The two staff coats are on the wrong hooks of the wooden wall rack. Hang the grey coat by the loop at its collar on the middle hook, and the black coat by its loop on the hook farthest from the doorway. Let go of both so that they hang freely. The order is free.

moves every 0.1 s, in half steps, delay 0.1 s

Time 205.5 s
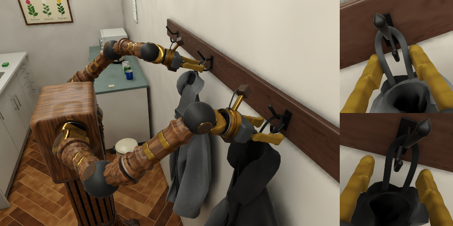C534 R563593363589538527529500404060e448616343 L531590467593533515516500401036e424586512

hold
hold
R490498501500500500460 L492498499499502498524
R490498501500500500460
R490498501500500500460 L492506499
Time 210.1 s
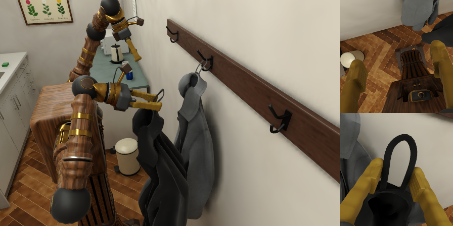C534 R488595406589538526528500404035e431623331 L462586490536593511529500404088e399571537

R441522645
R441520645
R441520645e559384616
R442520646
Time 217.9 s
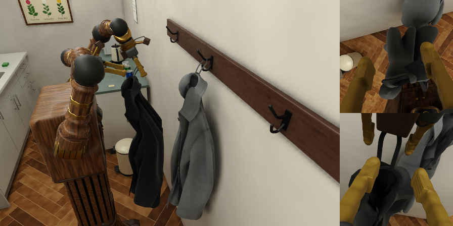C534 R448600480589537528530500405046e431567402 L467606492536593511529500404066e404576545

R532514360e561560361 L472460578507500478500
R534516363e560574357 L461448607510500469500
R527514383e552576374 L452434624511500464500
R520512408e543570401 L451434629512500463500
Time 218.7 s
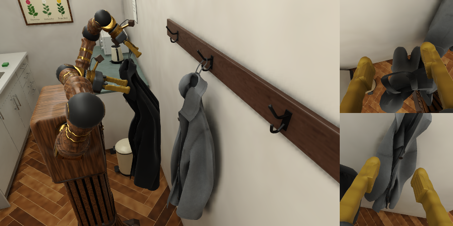C534 R456604449588538528530500405046e437579367 L458593526564575519529500404066e382581569

L499440629511500464500
L524440618511500464500
L551444604509498468500e518546535
L575448591506498471500
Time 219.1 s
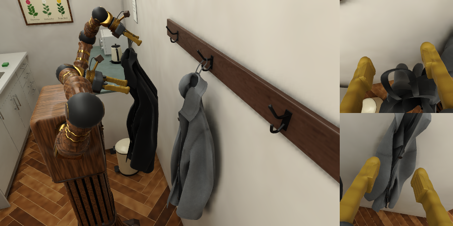C534 R456604449589538527529500404046e437579367 L459584546577560523528501404066e372590580

L593454578504498475500
L603458566504500478500
L610460558504500480500
L609462551504500480500
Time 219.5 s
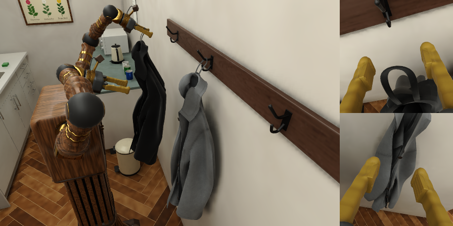C534 R456604449589538527529500404046e437579367 L474578560583550525529500404065e375594583

L594464543504500483500
L574472533504500486500
L544478517
L520484504
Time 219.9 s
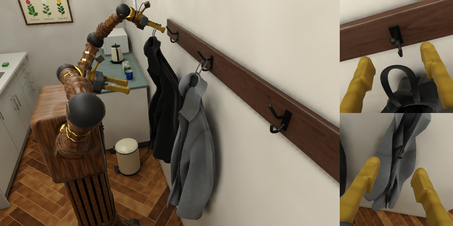C534 R456604449589538527529500404046e437579367 L490575568586543526529500404065e382594581

hold
hold
hold
hold
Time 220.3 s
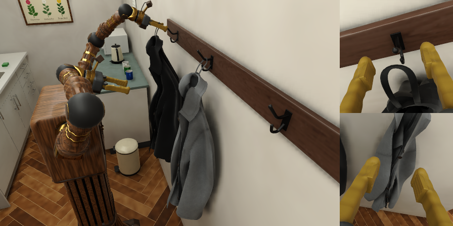C534 R456604449589538527529500404046e437579367 L492574568587541527529500404065e384594581

hold
hold
L491490489
R490496495 L491488489499500498500
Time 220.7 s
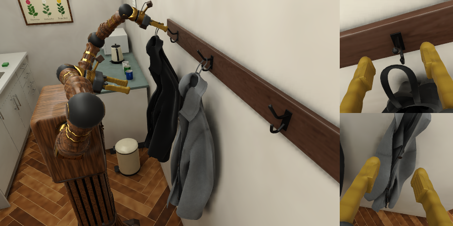C534 R456604449589538527529500404046e437579367 L492574568587541527529500404065e384594580

hold
hold
hold
hold
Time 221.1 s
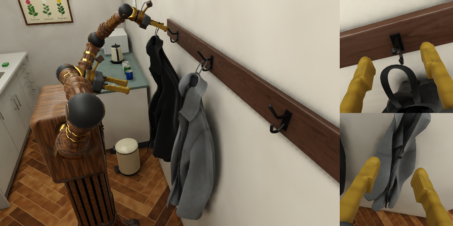C534 R456604449589538527529500404046e437579367 L492574568587541527529500404065e384594580

L507494499
L525496504
L540500510
L546504510
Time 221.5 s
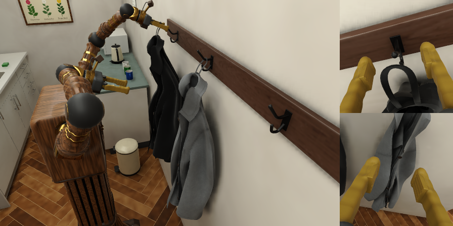C534 R456604449589538527529500404046e437579367 L494574569587542527529500404065e385593580

L540512510500500503500
L531520508497500505500
L517526504497500508500
L510532502497500508500
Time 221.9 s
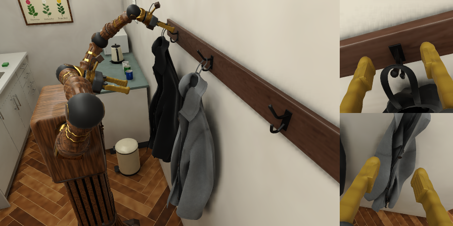C534 R456604449589538527529500404046e437579367 L501577571586543526529500404065e390593578

L507532499497502508500
L507532499498502507500
L508528501498502507500
L510524502498500507500
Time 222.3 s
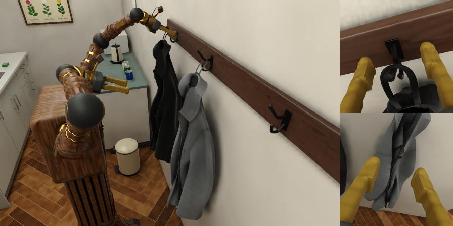C534 R456604449589538527529500404046e437579367 L504582571585547526529500404065e391595578

L511522501498500507500
L511520501
hold
hold
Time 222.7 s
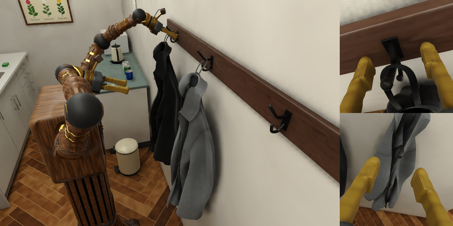C534 R455604448589538527529500404046e437579367 L506585572583550525529500404065e393595578

hold
L502502499
hold
hold
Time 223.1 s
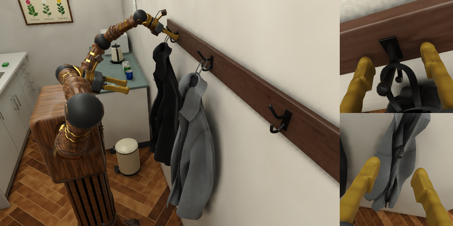C534 R456604449589538527529500404046e437580367 L507587572582551525529500404065e394595578

L499500498499500498518
hold
hold
hold
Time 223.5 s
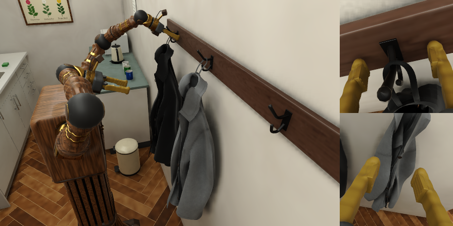C534 R456604449589538527529500404046e437579367 L507586572583550525529499404083e394596578

hold
hold
hold
hold
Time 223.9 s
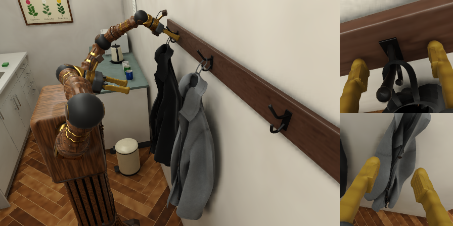C534 R456604449589538527529500404046e437579367 L508587572583550525529499404083e394596578

hold
hold
L497500500
L497502503
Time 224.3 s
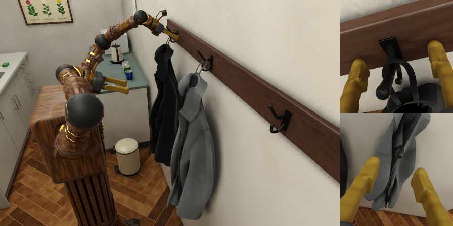C534 R456604449589538527529500404046e437579367 L507587572583550525529499404083e394596578

hold
hold
hold
hold
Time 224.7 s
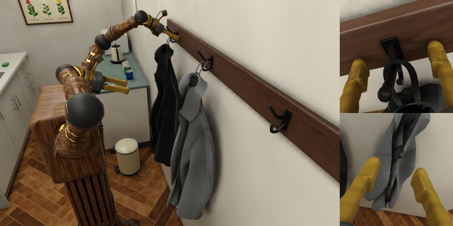C534 R456604449589538527529500404046e437579367 L507587573583550525529499404083e394596578

hold
L476488491
L457476484
L436462479
L422458475502502499500
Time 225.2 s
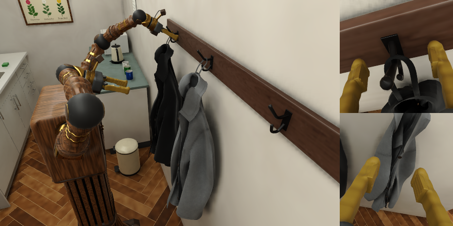C534 R456604449589538527529500404046e437579367 L505586572583550525530499404083e393596578

L411462472
L401468470502500496500e477504510
L390476466502500493500
L382482463502500490500
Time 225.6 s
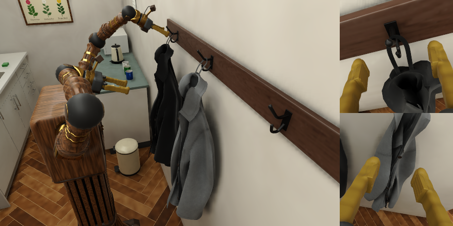C534 R456604449589538527529500404046e437580367 L491580568584549525529500404083e385594580

L376486462502500490500
L378488461502500490500
L393488466503500492500
L414492472
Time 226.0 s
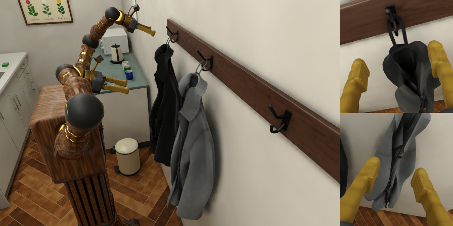C534 R456604449589538527529500404046e437580367 L473578562586543526529500404083e374597585

L446494481500500497500
L469496490
L486498493500500500500
hold
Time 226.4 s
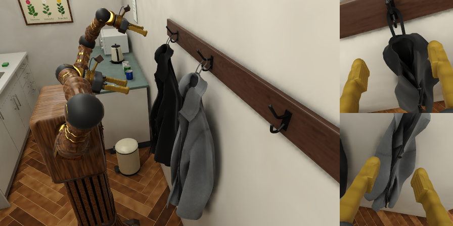C534 R456604449589538527529500404046e437580367 L465577560587541527529500404083e368599586

hold
hold
hold
hold
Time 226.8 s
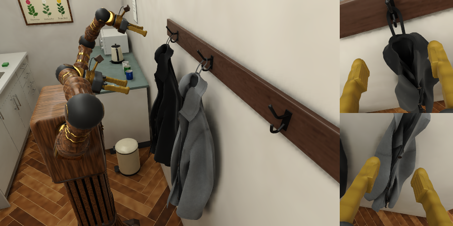C534 R456604449589538527529500404046e437580367 L464577560587541527529500404083e368599586

L496496498
hold
hold
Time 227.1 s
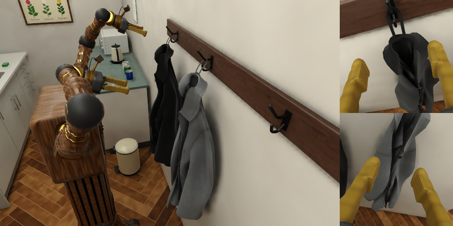C534 R456604449589538527529500404046e437580367 L465577560587541527529500404083e368599586

hold
hold
hold
hold
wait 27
done
